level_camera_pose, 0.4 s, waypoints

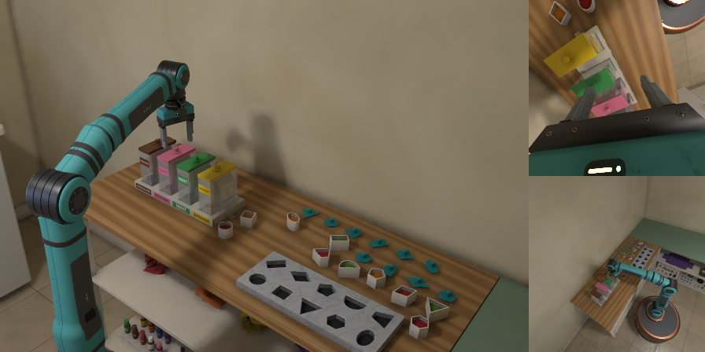R -267 813 1634, 0 100 0, -81 0 -59, 80. Base. Camera 1103, 1 50 87, 100 -2 0
R433703658500600500419500441080 B500500500

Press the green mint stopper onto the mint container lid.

R432703657500600500419500441080
